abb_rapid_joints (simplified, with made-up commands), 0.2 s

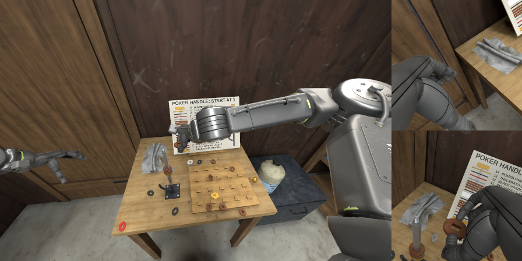R joints 112 41 -103 129 61 -63 112, 466 -24 297, 5 42 -90, 100 -8 2, 12, tips 14 21 91, 15 55 92, 5 37 53, -8 37 47, -19 35 43. L joints 110 78 -120 94 117 -44 -6, 521 371 201, -9 -33 -94, -97 26 0, 81, tips 13 10 103, 18 -89 104, 3 -90 105, -11 -90 102, -24 -88 86. Torso joints 719. Base. Camera 138 -16 621, 76 -16 -62, -21 -98 0
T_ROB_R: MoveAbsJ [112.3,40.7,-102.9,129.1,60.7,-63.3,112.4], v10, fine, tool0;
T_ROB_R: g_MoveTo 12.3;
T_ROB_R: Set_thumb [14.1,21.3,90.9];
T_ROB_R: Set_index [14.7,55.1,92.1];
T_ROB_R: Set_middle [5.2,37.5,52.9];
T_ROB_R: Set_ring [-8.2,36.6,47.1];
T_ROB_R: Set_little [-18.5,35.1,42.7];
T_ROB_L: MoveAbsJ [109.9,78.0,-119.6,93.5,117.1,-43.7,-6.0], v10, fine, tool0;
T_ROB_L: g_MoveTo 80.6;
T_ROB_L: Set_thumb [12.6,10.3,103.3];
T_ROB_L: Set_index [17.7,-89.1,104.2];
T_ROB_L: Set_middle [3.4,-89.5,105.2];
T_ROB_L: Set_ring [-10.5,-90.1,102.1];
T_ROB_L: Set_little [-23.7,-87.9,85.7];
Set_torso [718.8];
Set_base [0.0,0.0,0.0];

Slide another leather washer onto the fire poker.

T_ROB_R: MoveAbsJ [113.3,35.2,-102.5,127.3,61.1,-64.2,116.3], v150, fine, tool0;
T_ROB_R: g_MoveTo 0.0;
T_ROB_R: Set_thumb [14.4,25.6,88.7];
T_ROB_R: Set_index [15.9,47.6,88.9];
T_ROB_R: Set_middle [5.2,37.6,53.3];
T_ROB_R: Set_ring [-8.3,36.7,47.0];
T_ROB_R: Set_little [-18.2,35.2,42.9];
T_ROB_L: MoveAbsJ [109.9,78.0,-119.6,93.6,117.1,-43.6,-5.9], v10, fine, tool0;
Set_base [0.0,0.2,0.0];
